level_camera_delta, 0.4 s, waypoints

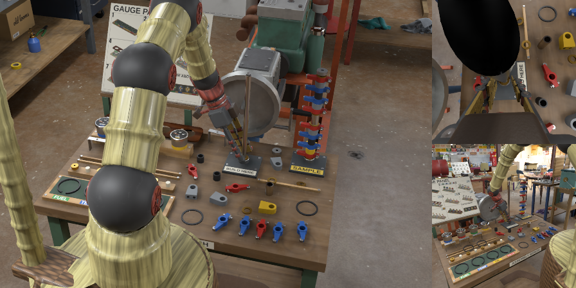R 96 978 1316, 43 90 -11, -25 0 -97, 38. Camera 1806, 1 59 81, 100 -2 0

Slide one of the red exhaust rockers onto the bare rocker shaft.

R479458509500500501505
